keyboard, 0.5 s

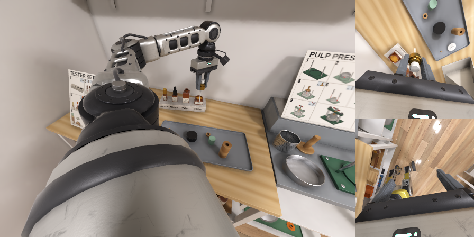R 338 151 -246, 0 100 0, 37 0 -93, 110. L 112 285 526, 1 100 0, -85 0 -52, 31. Base. Head 68 43. Camera 513, 0 69 73, 100 0 0

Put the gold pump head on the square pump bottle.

L> a31 r11 w77 q54 x10
